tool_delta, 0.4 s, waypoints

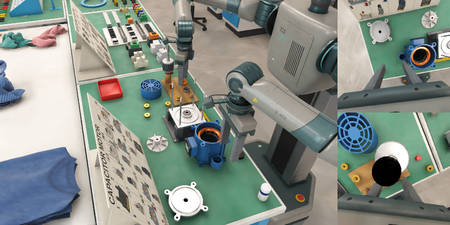R 73 770 1128, 1 100 0, 32 0 95, 58. L 187 644 567, 0 100 0, -27 0 96, 62. Base. Camera 1621, 0 66 75, 100 0 0

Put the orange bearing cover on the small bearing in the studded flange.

R500500508500501500500 B500500500
